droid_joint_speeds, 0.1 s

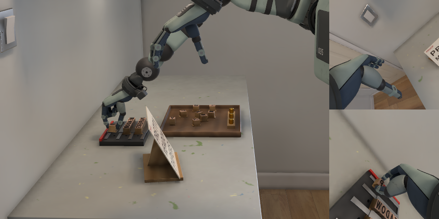R joints 110 4 1 72 8 4 3, 674 -265 52, 8 -5 -100, 98 -19 9, 7, tips 14 25 104, 14 52 105, 6 38 53, -9 36 47. L joints 157 33 38 109 51 -13 -21, 520 213 329, 0 0 -100, -100 0 0, 81, tips 13 10 103, 18 -89 104, 3 -89 105, -11 -90 102. Torso joints 726. Base. Camera 642 1304 540, -8 -96 -28, -100 9 -4

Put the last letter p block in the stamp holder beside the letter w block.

[-0.07, 0.12, -0.07, -0.02, -0.14, 0.11, -0.09, 1.00, 0.000, 0.000, 0.000, 0.000, 0.000, 0.000, 0.000, 0.000, 0.000, 0.000, 0.000, 0.000, 0.00, -0.01, 0.00, 0.00, 0.00, 0.00, 0.01, 0.00, 0.000, 0.000, 0.000, 0.000, 0.000, 0.000, 0.000, 0.000, 0.000, 0.000, 0.000, 0.000, 0.000, 0.000, 0.000, 0.00]
